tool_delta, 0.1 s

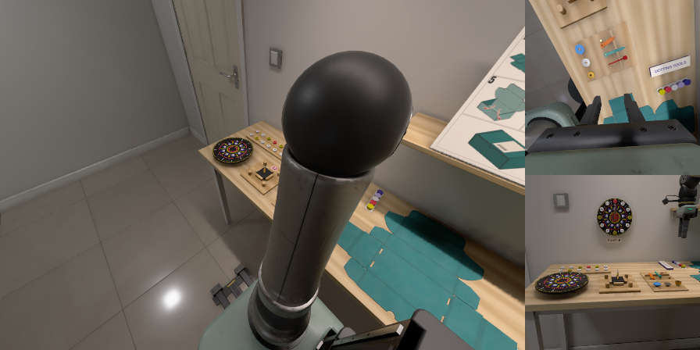R 226 451 445, 1 100 0, 89 -1 46, 41. Base. Camera 673, 0 72 70, 100 0 0

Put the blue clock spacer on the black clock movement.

R529471518501500522500
